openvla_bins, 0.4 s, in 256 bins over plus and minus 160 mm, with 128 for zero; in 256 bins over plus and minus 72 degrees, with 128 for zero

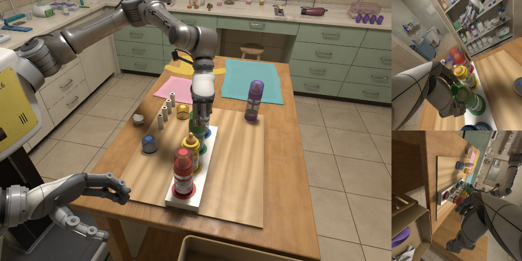R -167 170 484, 88 46 14, 13 -50 85, 78, tips 11 4 134, 24 98 135, 6 98 135, -12 99 132. L 7 -42 778, -2 77 64, -6 -64 77, 50, tips 13 -15 134, 25 -83 135, 6 -81 135, -12 -47 60. Base. Camera 1499, 2 -77 -64

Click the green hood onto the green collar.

128 128 128 128 128 128 192 128 128 128 128 128 128 128 128 128 128 128 128 128 120 121 128 127 128 151 127 134 128 128 121 128 128 120 128 128 129 131 128 128 128
